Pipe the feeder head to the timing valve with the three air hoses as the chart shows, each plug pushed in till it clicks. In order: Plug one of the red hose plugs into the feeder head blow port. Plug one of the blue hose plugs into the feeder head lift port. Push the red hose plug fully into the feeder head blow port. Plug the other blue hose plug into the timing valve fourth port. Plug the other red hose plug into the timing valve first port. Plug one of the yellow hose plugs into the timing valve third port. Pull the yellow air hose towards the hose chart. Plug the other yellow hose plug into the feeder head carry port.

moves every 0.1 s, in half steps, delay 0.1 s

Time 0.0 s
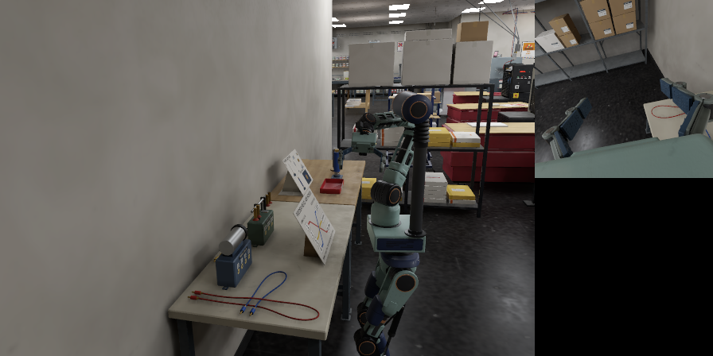C516 R586603628476549417403495525138e675580737

hold
B501502499
B503506497
B505511495
B508516492
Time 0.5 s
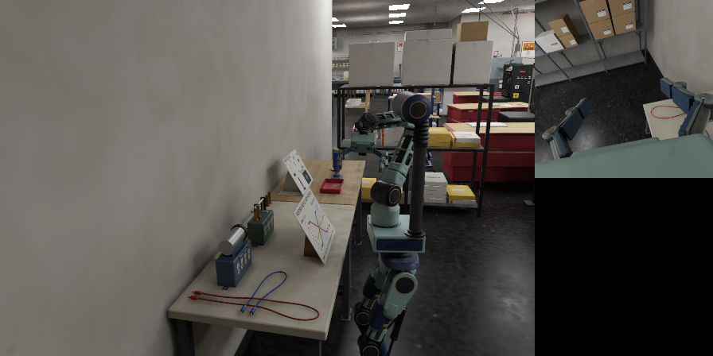C516 R585603627475549417404495526138e674580736

B510522489
B513526487
B514529486
B516532484
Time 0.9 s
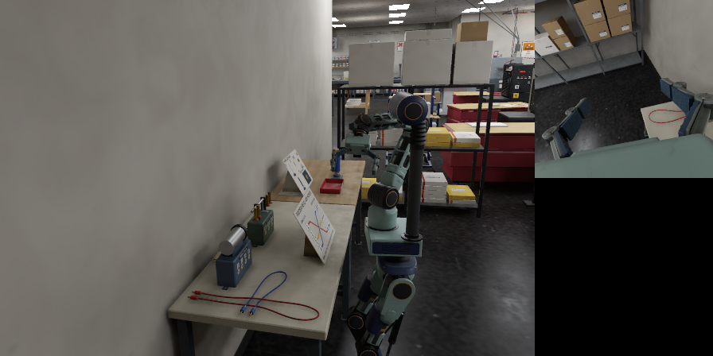C516 R576603619472549418405495529138e670580726

B517534483
B517535483
B517535482
B517534482
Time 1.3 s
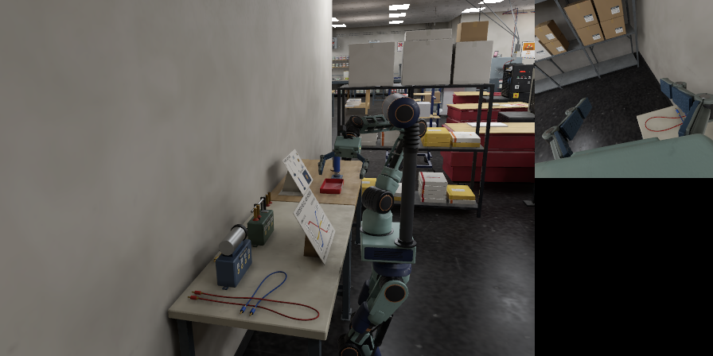C516 R562603608468549419406495534138e662580711

B516532484
B515530485
B513527487
B511523489
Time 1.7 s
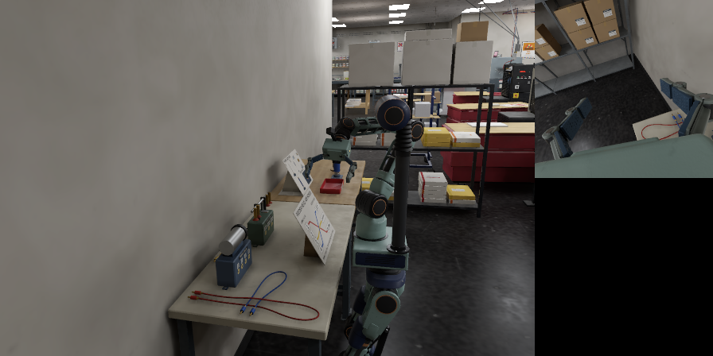C516 R549603599464549421408495539138e653580696

B509519491
B507514493
B504507496
hold
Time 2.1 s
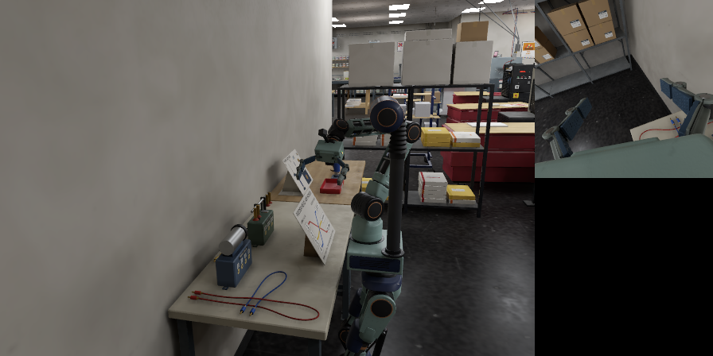C516 R541603594462549422409495541138e648580688

hold
hold
hold
hold
hold
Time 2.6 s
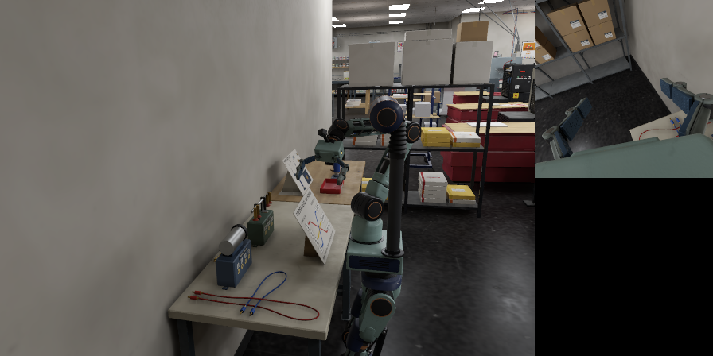C516 R542603595462549422409495541138e647580688

hold
R494500501
R484498503501500504500
R472498504504500507500
R459498507504502509500e482486483
R443498510505502513500e477482478
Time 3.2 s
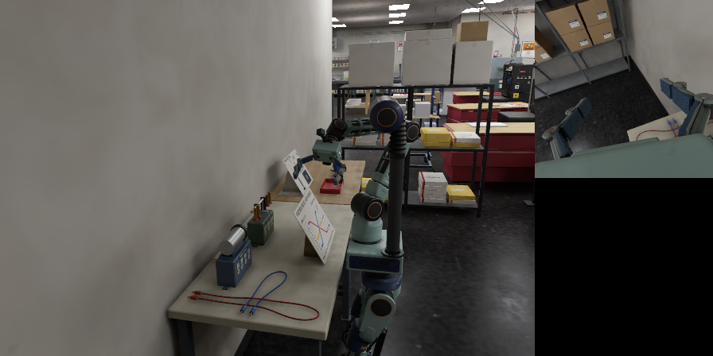C516 R538603595461549422409492541138e645579687

R430498515508502517500e467480479
R416500520510504518500e458478476
R404502527512506520500e453476473
R395506533515506521500e447476471
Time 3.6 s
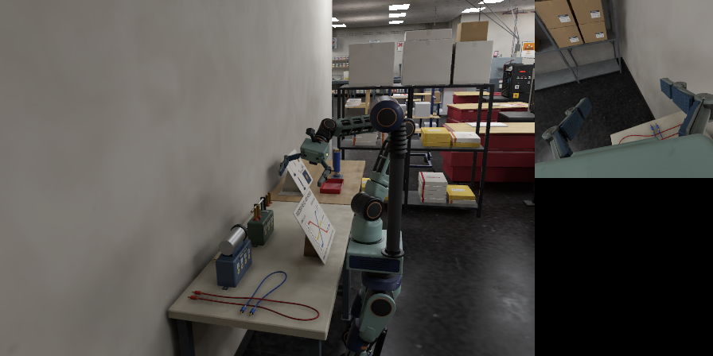C516 R523603599454549426412479542138e638575682

R388514541519506520500e438476470
R382522548521508520500e430478470
R380530551522510516500e424480471
R382538552520510508500e416484471
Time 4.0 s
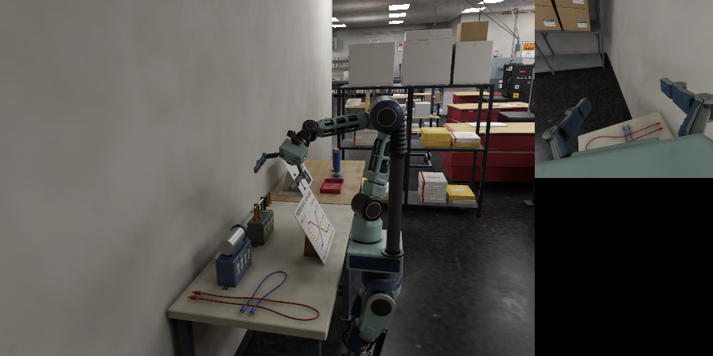C516 R498606607444551435418460541138e624569675

R387548547518512498500
R398560539514518487500
R411568525507522476500
R424574517501528469500
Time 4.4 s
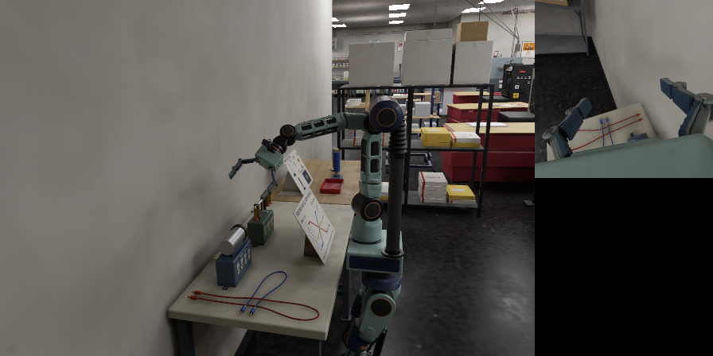C516 R474617618440560448420456542138e603566669

R437574510499532466500
R450570507496534464500
R457566507497538466500e425518486
R457566511498540470500e428522489
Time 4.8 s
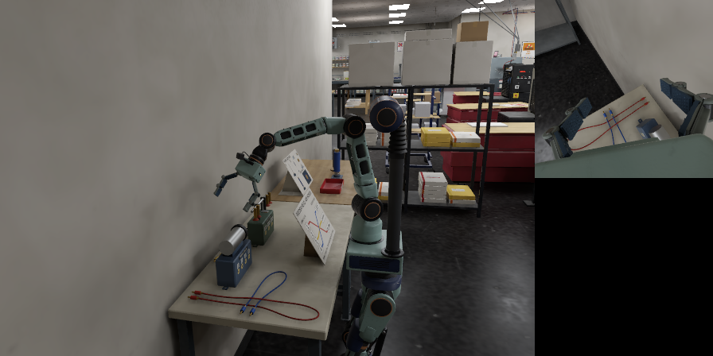C516 R459633620448575460423478559138e582569664

R460562515498542472500e432524488
R463560516498542474500e436526487
R461558519499544478500e438528489
R462556523500544482500e441530492
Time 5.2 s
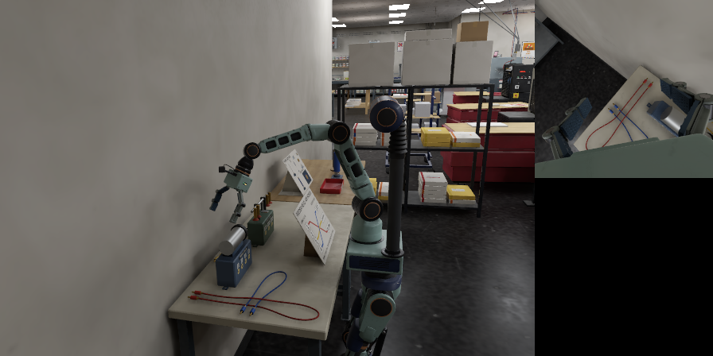C516 R450647623456586474442495581138e567574662

R462554525501544484500e443532492
R464550524501542487500e449532493
R467548526502542489500e454532494
R467544528501542494500e456532495
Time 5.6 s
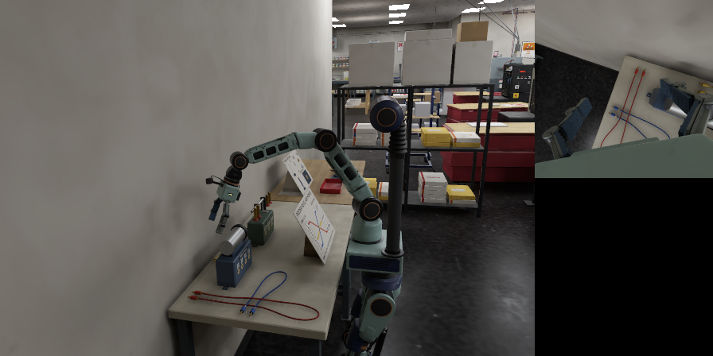C516 R442659629461591487471501596138e554582660

R469540525501538496500e462530496
R474536524501534496500e465530497
R476532522502532498500e469528499
R480528521502528500500e475524497
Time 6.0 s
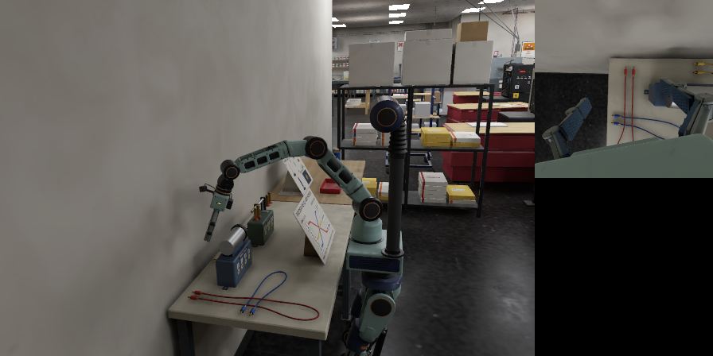C516 R435668634464593499501501600138e544589659

R481522518502524500500e479520496
R485518516502520502500e483516498
R488516513500516502500e488514501
R494512510500512500500e492510500
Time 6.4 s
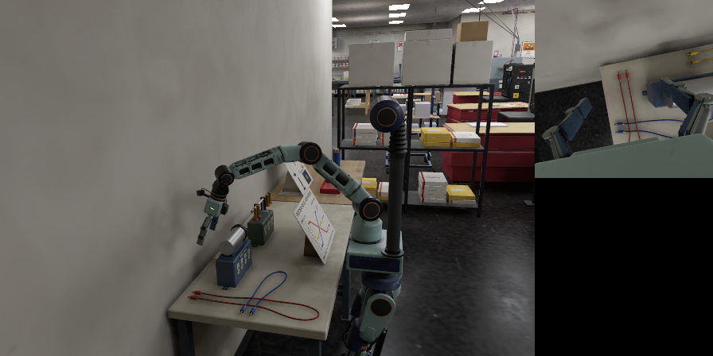C516 R431674639465594507520500598138e539594659

R495506505500506500500e494504499
Re498500500
hold
hold
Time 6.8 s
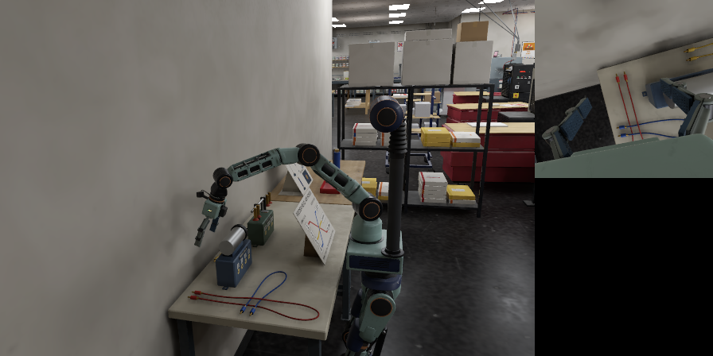C516 R430675640466593509526500597138e538595659

R492534502500500500460
R482570504500500500460
R477594505502500500460
R475600506500500502460
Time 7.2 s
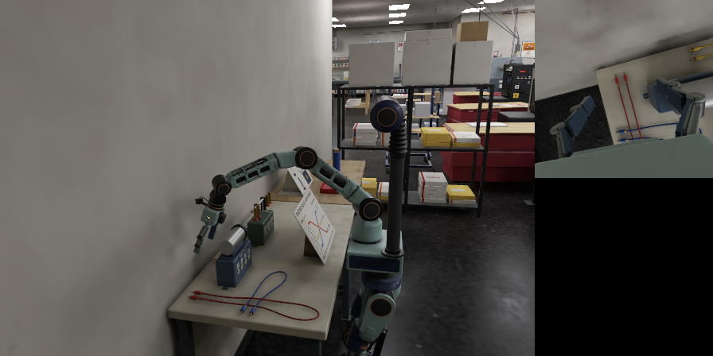C516 R428685640466594509526500597122e535598658

R476600503500500502460
R476602503500500500460
R476602503500500500460
R479600505500500502460
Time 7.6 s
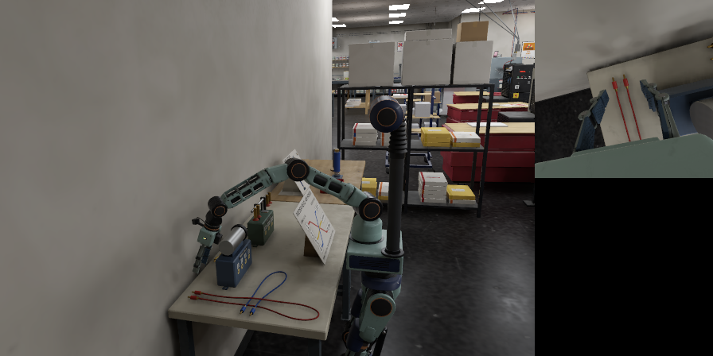C516 R422708641466594510526499597064e527610657

R484592503498498502473
R492580500
R496548501500500502500
hold
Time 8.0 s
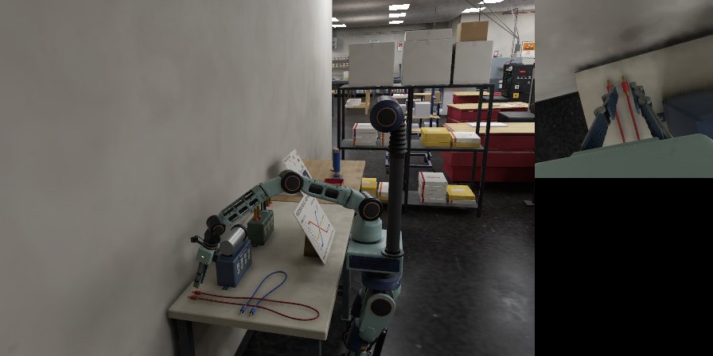C516 R419727642466594509526500597030e521622656

hold
hold
hold
hold
R498518502
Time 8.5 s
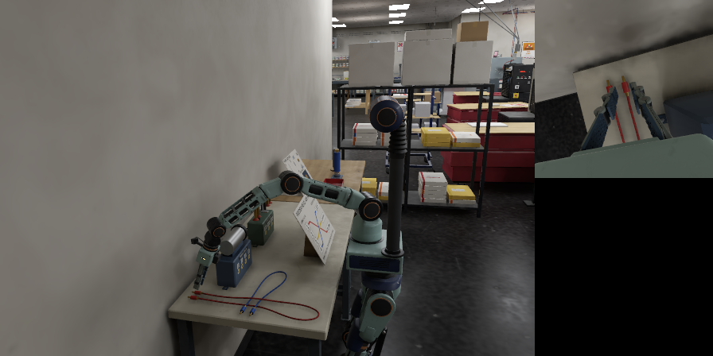C516 R419728642465593510526500597030e520623655

R495536505
R495542505
R497534503
R500524500
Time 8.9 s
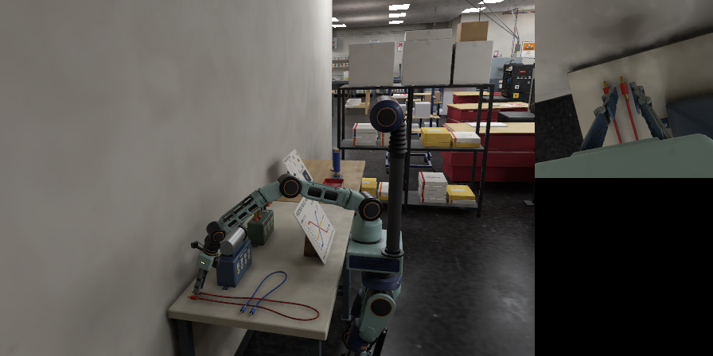C516 R419734643465593510526499597030e519627655

R502518498
hold
R500506500
R500506500500500498470
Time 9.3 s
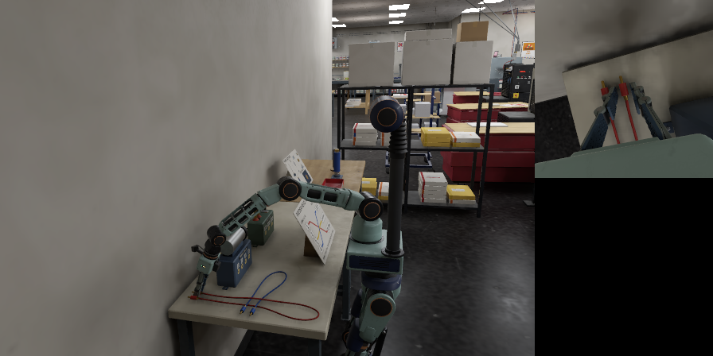C516 R418737643465593510526500597030e518629655

hold
hold
hold
hold
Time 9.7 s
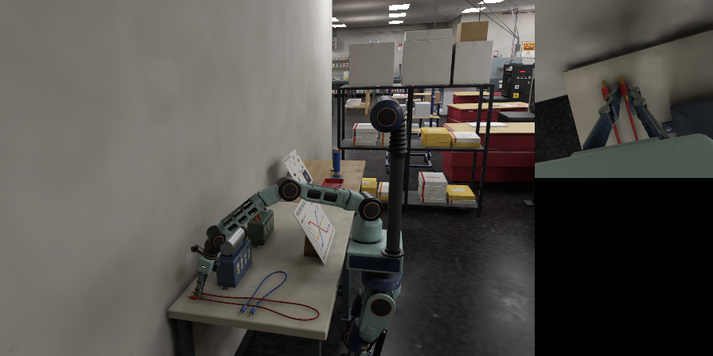C516 R418737642465593509526500597015e518630655

hold
hold
hold
R505472503
R511438502
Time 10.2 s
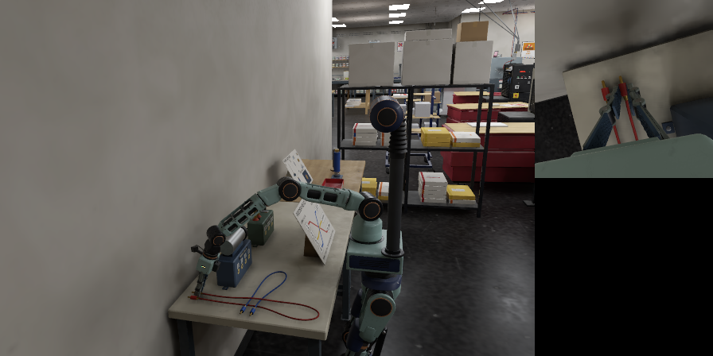C516 R418737642465593509526500597015e518630655

R524412497
R538408496500500500500e539416510
R552410495e549410510
R564416494500500500500e556410504
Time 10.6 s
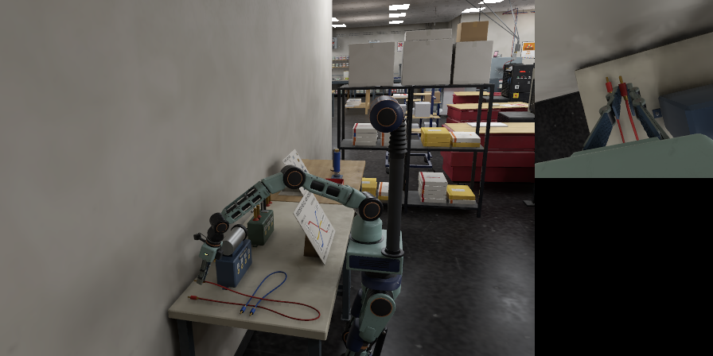C516 R423721642464593509526500597015e524615656

R576428492e564414501
R585438494502502500500e567420500
R593448496
R596458500
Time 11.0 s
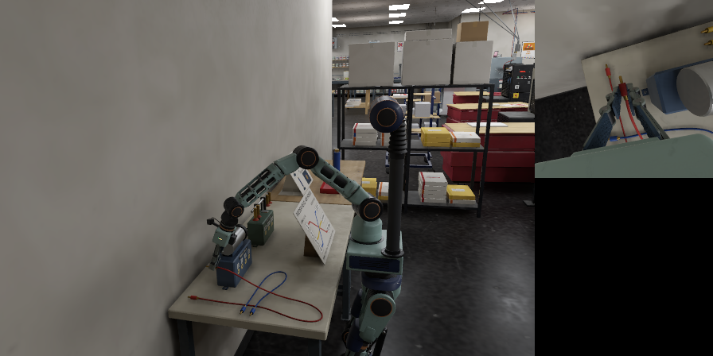C516 R439704641463592509526501597015e538595657

R598468509501500496500
R599478522
R596488538499500494500
R590496556499500494500
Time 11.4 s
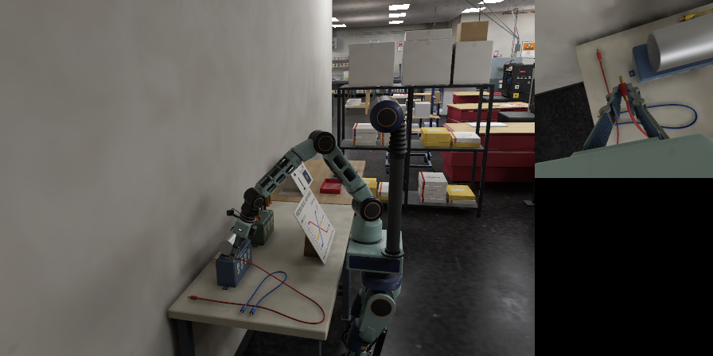C516 R460697643463593510526500597015e555581658

R577506573498500492500
R566514580498500492500
R551520585498500492500
R542526591498500492500
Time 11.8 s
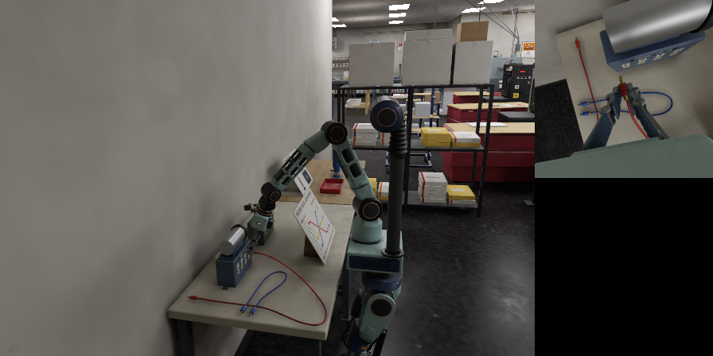C516 R478697658467594508526501597015e567574665

R531532594498500492500
R522536593500500492500
R514540593500502492500
R509542596499502494500
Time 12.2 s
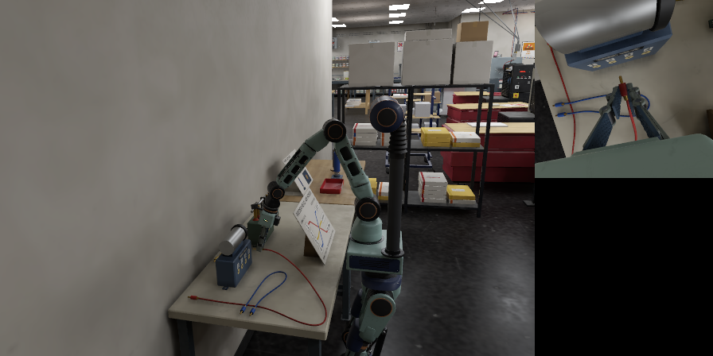C516 R485704678472596507526500597015e567574674

R506542595499500496500
R507542597499500496500
R506538595499500496500
R509536596
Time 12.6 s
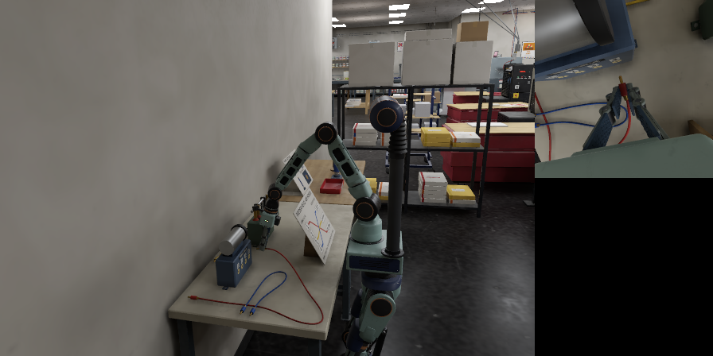C516 R487713699476597506526501596015e561579686

R511532596502500498500
R515528599
R518524601e509524570
R520520602e517524570
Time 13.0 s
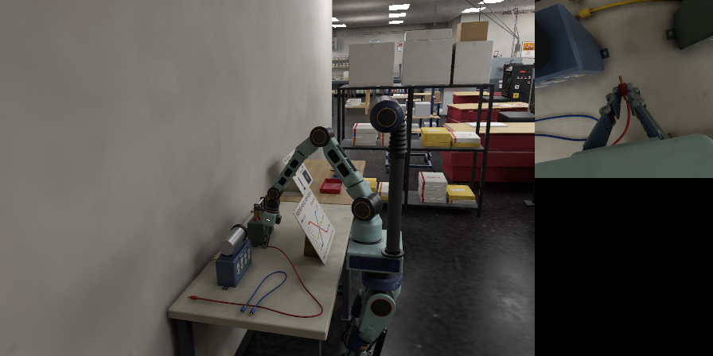C516 R490721721478597506526500597015e559585700

R522516604500500502500e520524565
R523512597
R528508598
R530504600500500502500
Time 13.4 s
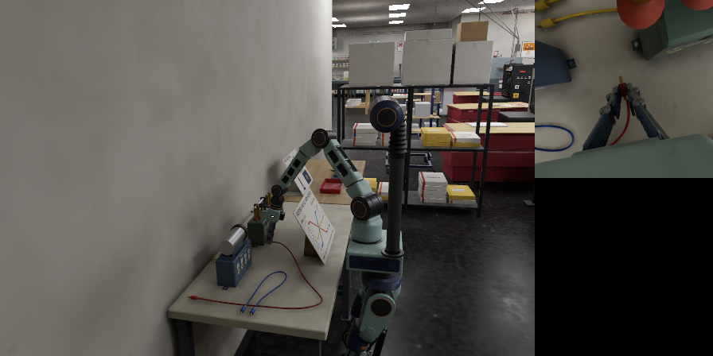C516 R494725744478597506526500597015e563590714

R530502602501500504500
R530500600503500505500
R530498600503500505500
R530496602503500505500
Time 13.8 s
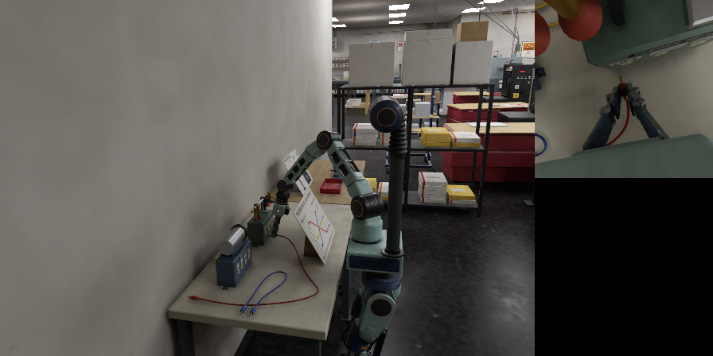C516 R501725766476597506526500597015e571595726

R528496600502500508500
R525496597502500510500
R521496586505500511500
R514498566504500511500
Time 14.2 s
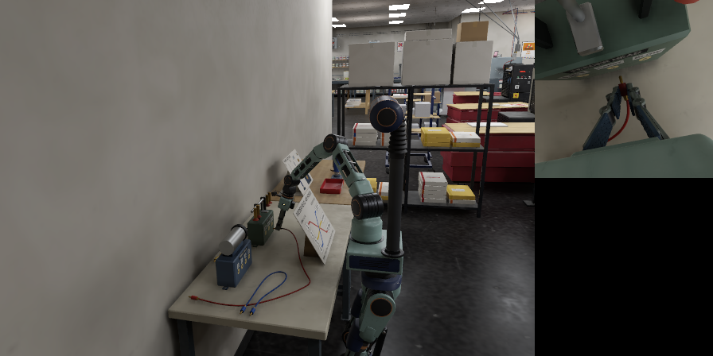C516 R508724788471595508526500597015e580602737

R507500540
hold
R498500500502500502500
hold
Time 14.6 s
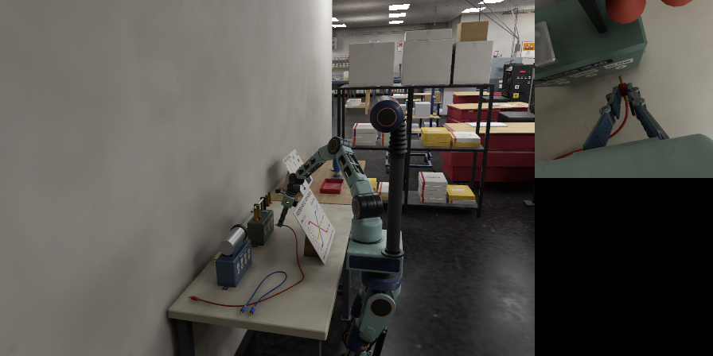C516 R510724798466594509526500597015e584606741

hold
hold
hold
hold
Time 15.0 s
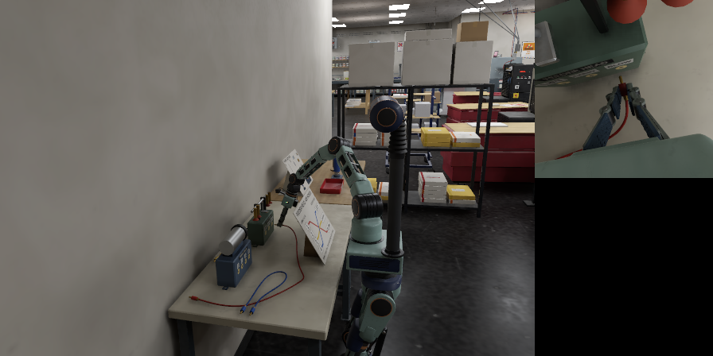C516 R510724798465593510526499597015e585606741

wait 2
R497496507497502495500
R492490512496504491500
R482492512498504492500
R477498509
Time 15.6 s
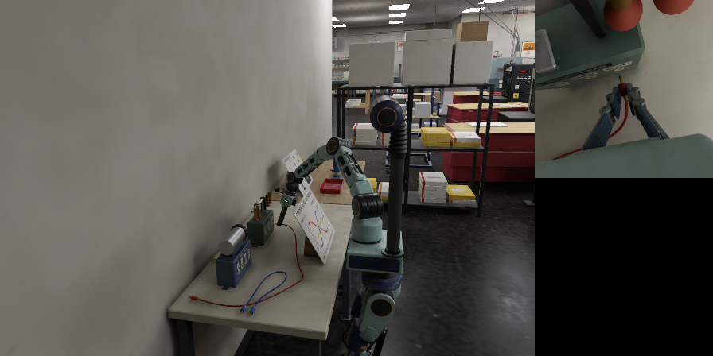C516 R509723799468595509527500596015e582607741

R477500507
R477500507
R477498505503498503500
R473496506506498509500
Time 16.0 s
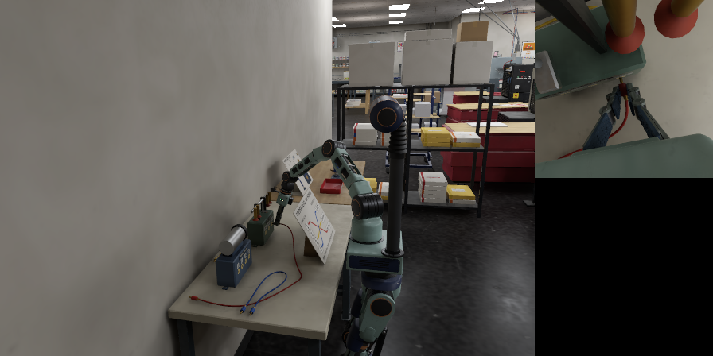C516 R505723800472596508528500596015e577610741

R475494506504500507500
R473494506
R469496507504500507500
R467496507
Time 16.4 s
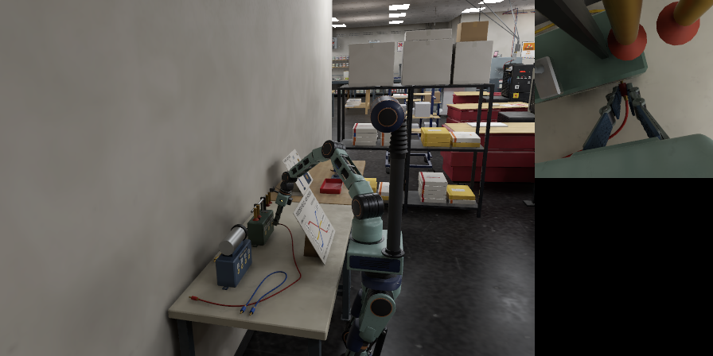C516 R504724801470595509528500596015e576610741

hold
R469496507
hold
hold
R488496503501500504500
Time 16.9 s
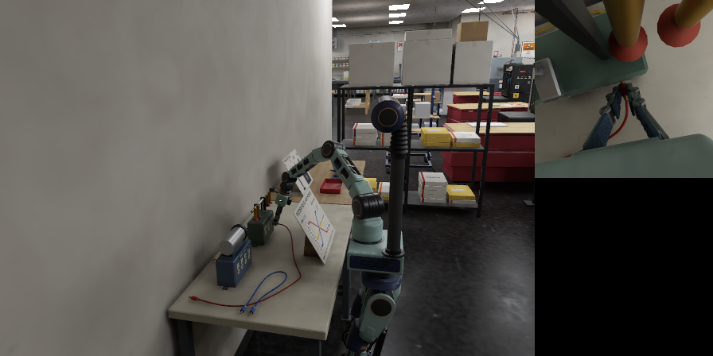C516 R503724801470595509528499596015e576610741

R504498499500500500500
R506498499500500498500
R506498499
hold
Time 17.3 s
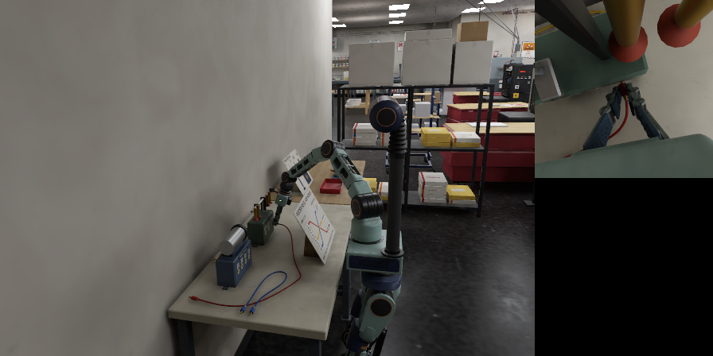C516 R503724801470595509528499596015e577610741

hold
R506498499498500498515
hold
hold
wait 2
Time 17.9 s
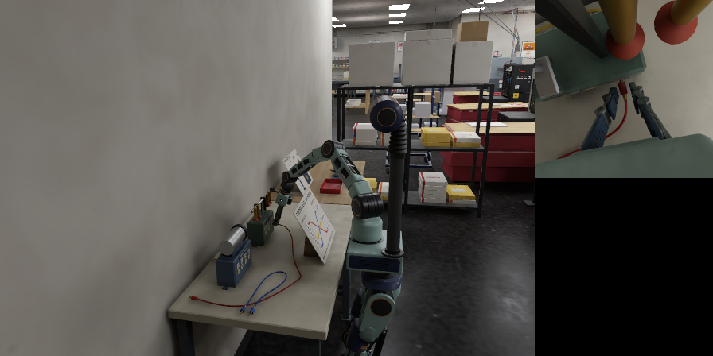C516 R504723801470595509528500596030e577610741

hold
R502490491500498500500
R506472478500496498500
R500466453499490496500
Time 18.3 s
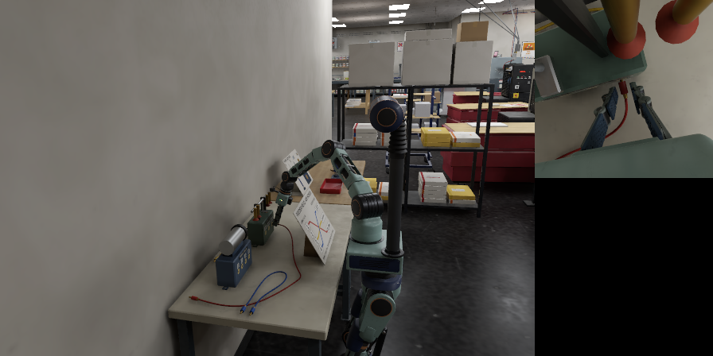C516 R504723800471595508528500596030e577609741

R489480421496482493500
R480498400496478491500
R476510397496476491500e482480475
R473516395496476493500e481486480
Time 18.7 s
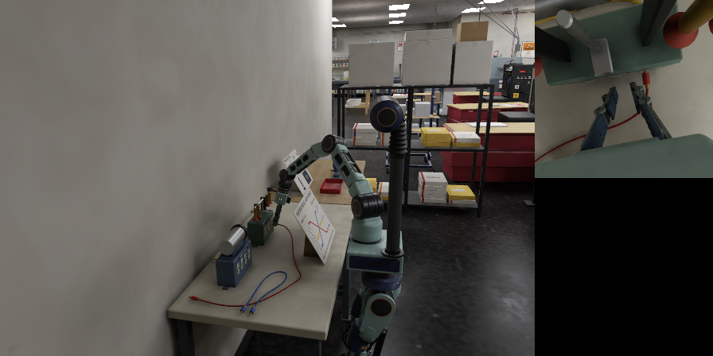C516 R502718785474597504516501599030e576601735

R474518397499476494500
R476514397499474494500
R477510394497474497500
R479506396498476498500
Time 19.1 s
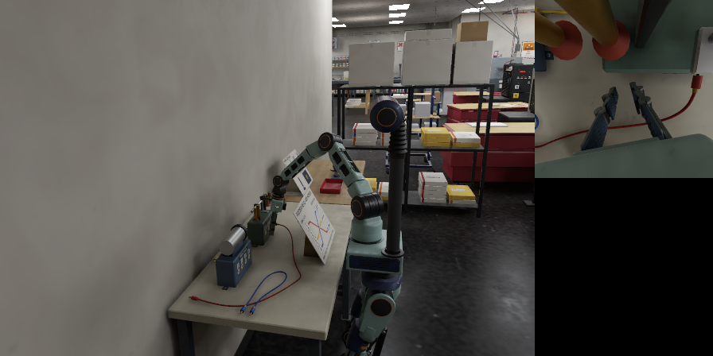C516 R496722761479598498497501600030e571598729

R481504394498474498500
R481500394498474500500
R483500393498474502500
R483496395498474502500
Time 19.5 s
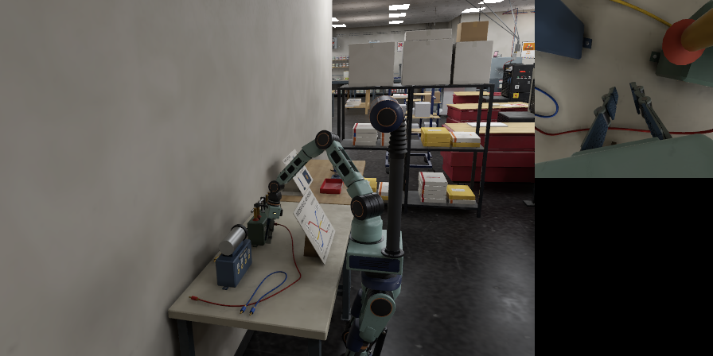C516 R492723738480598493478502598030e567594723

R483494393497474503500
R483494395497474503500
R483494395497474503500
R481496394498474502500
